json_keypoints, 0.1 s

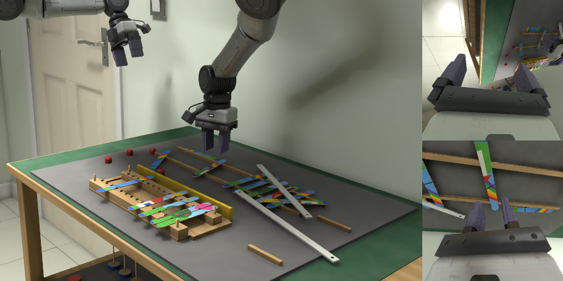R 314 -112 68, 0 0 -100, -55 84 0, 34. L 223 330 236, 10 -38 -92, 22 -89 40, 94. Base. Camera -268 -1322 492, 41 87 -29, 91 -42 1
{"right": {"points": [314.0, -112.9, 188.2, 328.8, -135.0, 68.1, 299.0, -89.7, 68.3]}, "left": {"points": [210.9, 376.0, 345.7, 235.9, 279.2, 258.3, 210.7, 380.6, 212.9]}, "base": [0.0, 0.0, 0.000]}

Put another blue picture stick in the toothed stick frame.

{"right": {"points": [298.1, -123.6, 168.9, 310.6, -141.9, 48.8, 285.8, -104.1, 49.0]}, "left": {"points": [210.3, 375.8, 345.5, 235.3, 278.9, 258.1, 210.0, 380.4, 212.7]}}
